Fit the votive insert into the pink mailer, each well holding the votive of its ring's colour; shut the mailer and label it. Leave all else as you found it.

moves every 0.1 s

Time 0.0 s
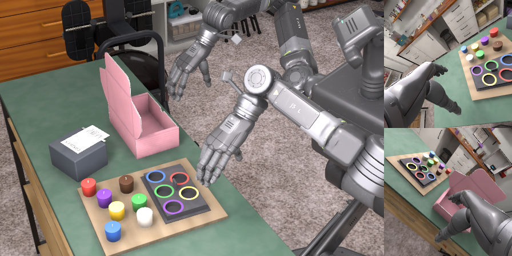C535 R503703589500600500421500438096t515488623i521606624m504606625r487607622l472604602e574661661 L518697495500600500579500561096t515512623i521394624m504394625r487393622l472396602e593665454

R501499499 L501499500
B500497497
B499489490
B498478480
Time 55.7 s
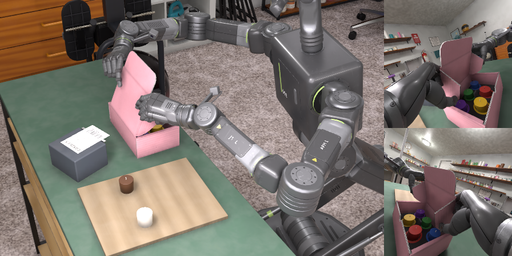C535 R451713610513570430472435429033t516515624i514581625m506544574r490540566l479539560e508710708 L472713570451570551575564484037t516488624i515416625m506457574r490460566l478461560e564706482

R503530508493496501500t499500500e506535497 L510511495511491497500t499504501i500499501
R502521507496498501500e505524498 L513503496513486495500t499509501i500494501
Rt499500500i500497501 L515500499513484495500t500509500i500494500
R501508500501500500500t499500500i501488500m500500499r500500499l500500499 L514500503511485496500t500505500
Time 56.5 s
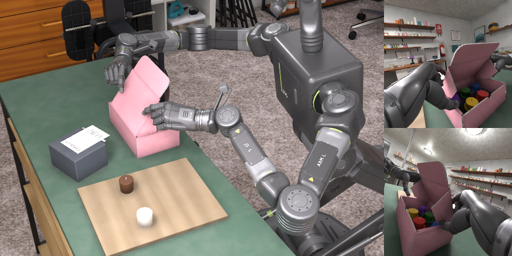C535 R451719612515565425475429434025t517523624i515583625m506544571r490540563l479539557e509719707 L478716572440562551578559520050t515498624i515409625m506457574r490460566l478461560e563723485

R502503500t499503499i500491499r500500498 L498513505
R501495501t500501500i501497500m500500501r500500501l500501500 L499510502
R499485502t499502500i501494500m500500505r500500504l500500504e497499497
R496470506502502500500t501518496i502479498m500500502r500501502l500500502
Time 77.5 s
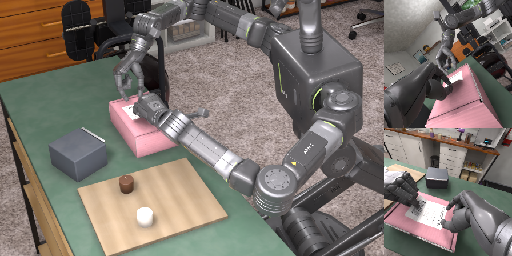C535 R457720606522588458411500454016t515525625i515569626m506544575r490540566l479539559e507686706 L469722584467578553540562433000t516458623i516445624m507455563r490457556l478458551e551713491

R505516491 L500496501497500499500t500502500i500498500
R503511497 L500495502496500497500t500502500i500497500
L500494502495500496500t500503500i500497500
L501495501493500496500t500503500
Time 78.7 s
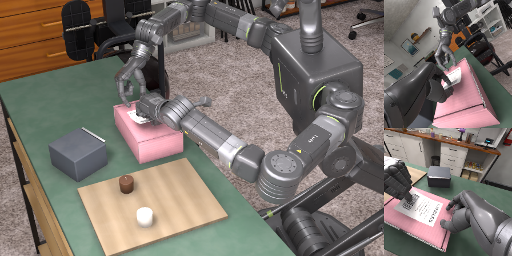C535 R458723604521588458411499454017t516524625i516568625m506544575r490540566l479539559e507688706 L473721575477590537547544423000t516462622i517442624m507455563r490457556l478458551e552701489

Ri498503500 L506507489
R502503497 L504508495
R506502490t499500500i499502500
R511502481t500505500i500497500m500500498r500500499e493494487 L502502498
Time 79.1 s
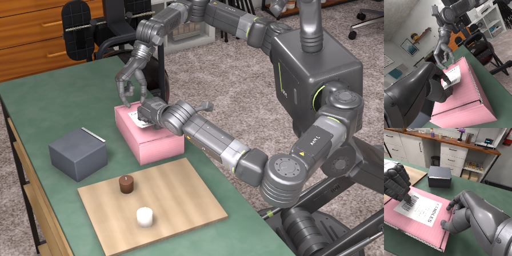C535 R459723602521588458411499454017t515524624i515569625m506544575r490540566l479539559e506687705 L474722574477590537546544423000t515461622i516441624m507455563r490457556l478458551e554703488

R515503473t501510499i501492499m500500497r500500497l500500497e491493483 Lt501501501i500503499
R517502469t501511498i502490498m500500497l501500497e490492480
R518502469t501507499i501494499m500500497r500500497 Li500504499
R518502469t500492502i499508502m500500502r500500502l500500502
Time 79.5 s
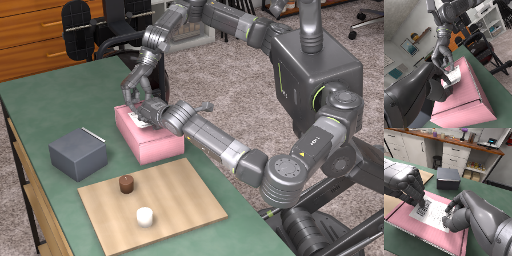C535 R465723591521588458411500454003t515534622i516560623m507544571r490540563l479539556e503684699 L474723573477590537547544423000t516460622i516441624m507455563r490457556l478458551e554703487

R517501470t500489502r500500502l500500502 Lt500503502
R516502472t500487503i499510502m500500502 Li500504499
R514503476t499490502i499508501m500500501r500500501l500500501 Lt500504502
R510503483l500500501 Li501504498
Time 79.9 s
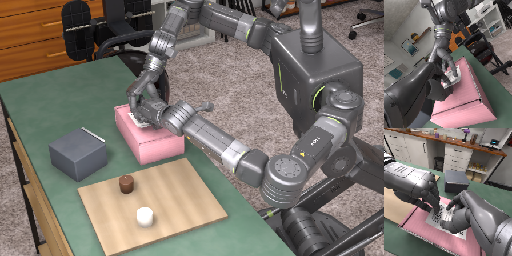C535 R469723582521588458411499454020t515522625i515569625m507544574r490540566l479539559e500683691 L474722573477590537546544423000t516460623i516442624m507455563r490457556l478458551e554703487

R506503491t499496500i499505500 Lt500505501
Rt499498500
Rt500500499i500502500 Lt500506501i500503499
Rt500503499
Rt500509499i501496500m500500499r500500499 L501501499t500506501
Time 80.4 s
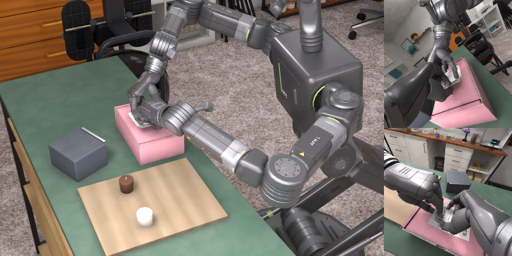C535 R470723581521588458411500454022t515520625i515571625m507544574r490540566l479539559e499683690 L474722573477590537546544423000t516461622i516443623m507455563r490457556l478458551e554703487

Rt500513498i501491499m500500497r500500497l500500497 L501494499
Rt500513498i501489498l501500497 L502488497i500502500
Rt500509498i501490498m500500497r500500497 L508490483500503500500
Rt500502499i500497499m500500497r500500497l501501498 L513498470500505500500i500498501
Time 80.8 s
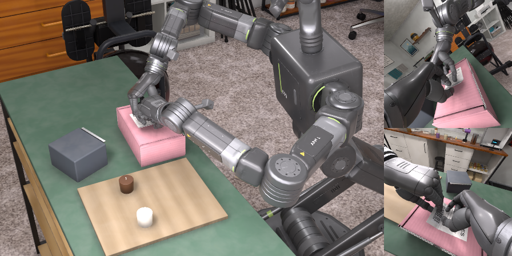C535 R470723580521588458411500454003t517534623i516561623m507544571r491540563l479539557e499683689 L475720571478590537546543422000t516465623i516445623m507455563r490457556l478458551e555702487

Rt499499501i500502501m500500497l500500498 L512506472
R502501499t498496501i499504501m500500497r500500497l500500498 L507509485t499500500
R505501492500501500500t498496501i499505501r499501499l500501499e498495491 L503507496
R508501484500503500500t498493501i499506501m499500500l500501500
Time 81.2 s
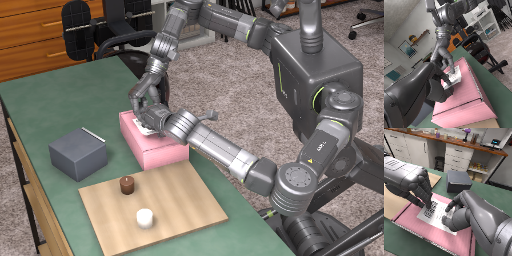C535 R471723579521588458411500454004t516533623i516562624m507544567r490540560l479540554e499682689 L478722564479590538543544421000t516462623i517443624m507455563r490457556l478458551e559706484

R511501478501504500500t499493501i499505501m500500502r500501501l500500501 Lt499502501
R510502479501503500500m500500503r500500502l500499502 Lt499502501
R508502486m500500503r500500503
R504502494500501500500t500497501i500502501l500499502 L500502501
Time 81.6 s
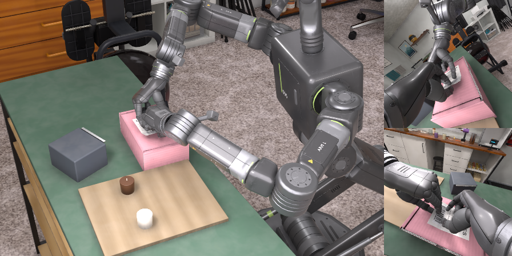C535 R474723572519588457409500458012t515528623i515566624m507543570r490540562l478540556e497680682 L478722564479590538543544421000t516461622i516442624m507455563r490457556l478458551e559706484

Ri500502501m500500502r500500502
Rl501500502 L500502501t498504501
Rr500500501
Rm500500501 L500498501
Rr500500501 L500491501e498493501
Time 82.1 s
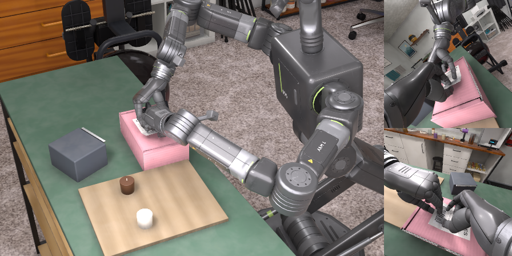C535 R474723572519588457409499459012t515527624i516566625m507543572r490541564l479539558e497680682 L478722564479590538543543421000t516462623i516442624m507455563r490457556l478458551e559706484

L503489493500501500500e503493498
L508493478500503501500
Ri499502500 L510502473
Rm500500501 L508507479i500499500m500500501r500501501l500500501
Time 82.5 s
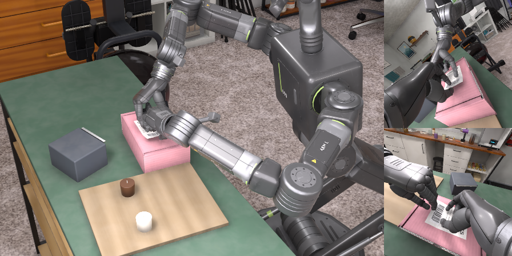C535 R474723571519588457409499458013t516526624i516566625m507543572r490540565l479539558e497680682 L480720558479590538541543420001t515465623i517443624m507455563r490457556l478458551e563705482

R503503496 L504509493t500503501i499497501m500501505r500502504l500502504
R505503489500501499500 L501505500i499496501m500501504r500501503l500501503
R508503482500502499500 Lt501506501r500501502
R509503480501502500500 Lt501507501m500500502r500500502l501500502
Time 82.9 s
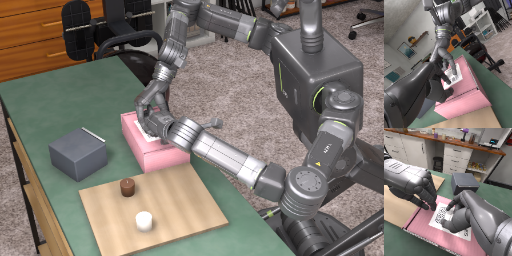C535 R476723568519588457409500459014t516526624i515567625m507543573r490541565l479539558e497679678 L481722556479590538541544420001t515464623i516439625m507456567r490459559l478459554e564706481

R508503484501502500500
R505503491 Lt501508502m500500502r500500502
Lt501509502m500500502r500500502l500500501
Lt501510503
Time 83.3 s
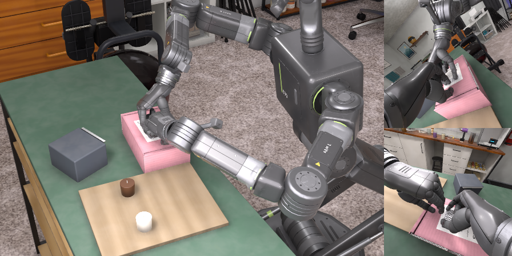C535 R477723564518588457408500461014t516526624i515567625m507543573r490540565l479539558e496679674 L481722556479590538541544420002t515464622i516438625m507456569r490459562l478460556e564706481

Lt501511503m499500502l500501501
R501502500 L501502501t501511503r500501501
R501496500 L501497501t501512503
R501489500e502492499 L501491501t501512503m500500501
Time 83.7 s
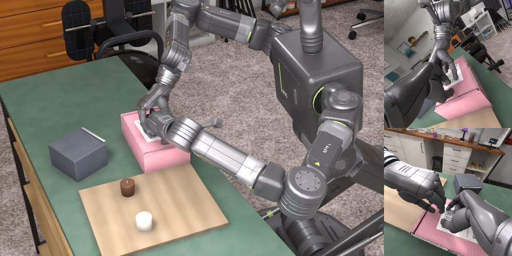C535 R477723564519588457408500461014t516526624i515567625m507543573r490540565l479539558e496679674 L481721556480590538541544420006t516468624i516438625m506457571r490460563l478461557e564706481

R501480500e503489499 L501482501t501512502l501500500
R500473503t500496500i500504500m500500501r500500501l500500501e504488503 L502475500t500510501i499497500l501500501
R497471514t500490500i500510500e505490511 L507470496500497500500t499505499i499491500m500500502r500500502
R491470528t500486500i500514500e507492524 L512470490499493499500t499507499i499486501l500500502
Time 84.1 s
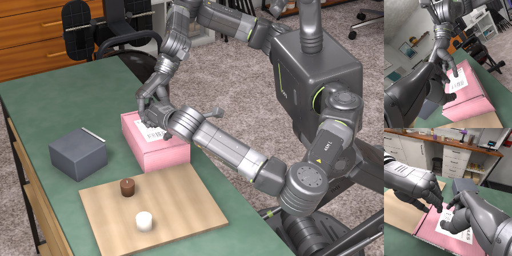C535 R476713566518589457408500461024t515520624i515574625m507543574r490540566l479539559e497674675 L482712555479590538543543421020t515480625i515433625m506457572r490460564l479461558e564702481

R487474543t500483500i500517500e510497537 L519475485498487498500t499510499i500482501m500500502r500500502e512489494
R485477552t500487500e513501544 L523480485497483498500t500514499i500482500e532481486
R484481557i500507500e515506546 L525485484498481498500t500512500i500486500m500500501r500500501e537478486
R483480557e517506544 L524484484498480499500l501500501e538477488
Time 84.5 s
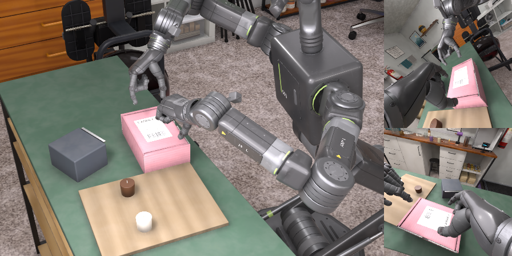C535 R470705586518588457408500461046t515505624i515589625m507543574r490541566l479539559e502674691 L490705548474592530560540431045t515494625i515412626m506457574r490460566l478461559e575695476

R486482552 L522487486498482498500i500497500
R488485542 L518489488498485499500
R492492526 L511494492499491499500
R497497510
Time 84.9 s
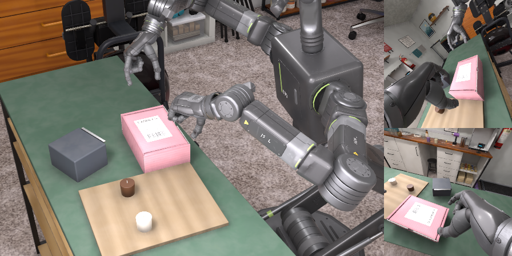C535 R466700600518588457408500461047t515504624i515589625m507543574r490541566l479539559e507676702 L496702544470593523572538442047t515496625i515411626m506457574r490460566l479461560e585692473

hold
hold
hold
hold
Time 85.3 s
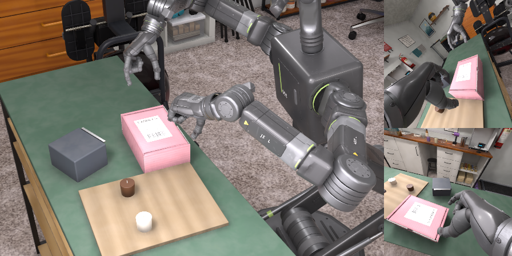C535 R466700600518588457408500461047t515504624i515589625m507543574r490541566l479539559e508676703 L496702544471593523572538442047t515496625i515411626m506457574r490460566l479461560e585692473

R501499501
R501499502 L501499502
hold
hold
hold
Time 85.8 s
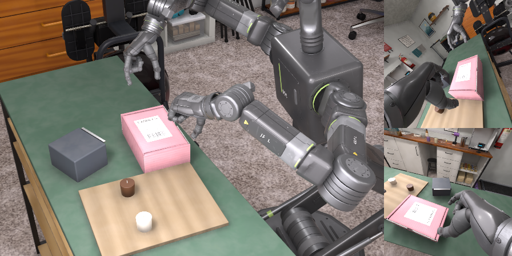C535 R466700600518588457408500461047t515504624i515589625m507543574r490541566l479539559e508676703 L496702544471593523572538441047t515496625i515411626m506457574r490460566l479461560e585691473

hold
hold
hold
hold
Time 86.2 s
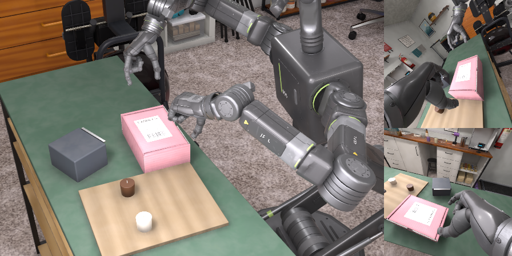C535 R466700600518588457408500461047t515504624i515589625m507543574r490541566l479539559e508677703 L496702544471593523572538441047t515496625i515411626m506457574r490460566l479461560e585691473

hold
hold
hold
hold
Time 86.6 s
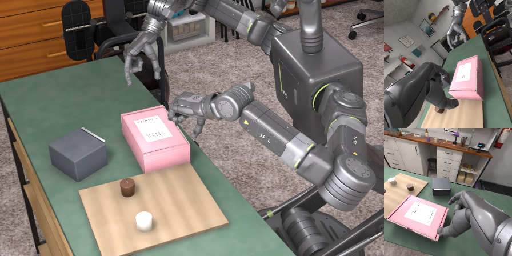C535 R466700600518588457408500461047t515504624i515589625m507543574r490541566l479539559e508677703 L496702544471593523572538441047t515496625i515411626m506457574r490460566l479461560e585691473

done
